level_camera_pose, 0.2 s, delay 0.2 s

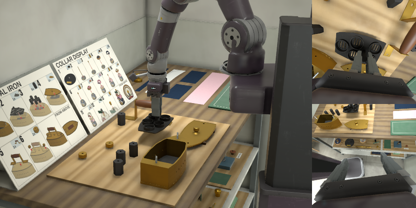R 570 555 1672, -68 73 9, 14 1 99, 94. L 7 712 1688, 0 100 0, 26 1 97, 17. Base. Camera 818, 0 37 93, 100 -1 0
R642639668432573509514501599094 L502678672500600500526501597017 B500500500

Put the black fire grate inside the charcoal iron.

L501669666501600499483501599008
